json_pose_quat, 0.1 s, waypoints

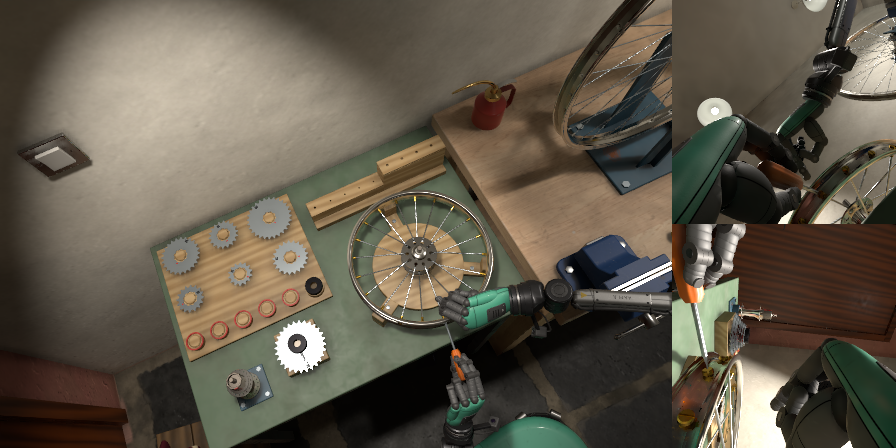R 554 -23 147, 83 36 -42, -25 92 31, 0, tips 21 44 80, 18 46 124, 6 44 75, -10 40 66, -23 39 60. L 439 9 55, 93 -31 22, 31 26 -92, 11, tips 15 -32 124, 23 -59 125, 6 -58 125, -10 -43 56, -22 -41 51. Base. Camera 387 207 1181, 39 -13 -91, -54 -83 -11
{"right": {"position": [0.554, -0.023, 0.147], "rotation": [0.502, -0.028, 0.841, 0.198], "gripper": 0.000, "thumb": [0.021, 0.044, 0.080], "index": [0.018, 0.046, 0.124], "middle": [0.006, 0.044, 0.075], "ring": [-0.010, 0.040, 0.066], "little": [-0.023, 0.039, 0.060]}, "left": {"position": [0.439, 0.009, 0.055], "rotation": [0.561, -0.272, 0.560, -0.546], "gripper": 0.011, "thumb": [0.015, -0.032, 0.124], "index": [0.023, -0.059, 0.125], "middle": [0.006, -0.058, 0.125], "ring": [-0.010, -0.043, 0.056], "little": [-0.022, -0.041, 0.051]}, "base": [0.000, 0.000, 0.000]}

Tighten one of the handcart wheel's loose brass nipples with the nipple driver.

{"right": {"index": [0.017, 0.047, 0.124], "ring": [-0.010, 0.040, 0.067]}, "left": {"position": [0.440, 0.008, 0.055], "gripper": 0.000, "thumb": [0.016, -0.052, 0.117], "index": [0.021, -0.047, 0.121], "middle": [0.006, -0.048, 0.120]}}
